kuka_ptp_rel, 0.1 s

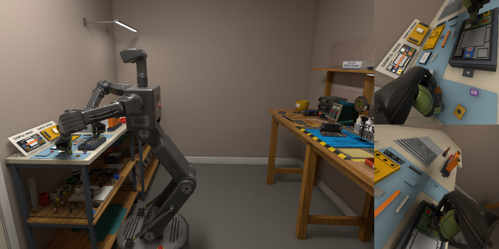R joints 101 8 -117 104 -82 100 5, 374 -84 29, 0 0 -100, -4 -100 0, 7, tips 18 31 106, 18 63 108, 7 44 74, -10 40 65, -22 40 58. L joints 84 59 -103 117 64 -40 24, 446 168 5, 0 0 -100, -72 69 0, 13, tips 18 -27 107, 18 -66 108, 6 -43 74, -10 -40 66, -22 -39 60. Torso joints 429. Base. Camera -300 1425 518, 4 -97 -25, -100 -4 -1

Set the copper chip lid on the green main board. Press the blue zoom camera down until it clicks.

R: PTP_REL {A1 0.35, A2 0.13, A3 0.26, A4 0.16, A5 0.31, A6 0.25, A7 -0.07}
R: GRIP(7.1)
L: PTP_REL {A1 -0.28, A2 0.07, A3 -0.08, A4 -0.16, A5 -0.19, A6 0.28, A7 -0.13}
L: GRIP(12.8)
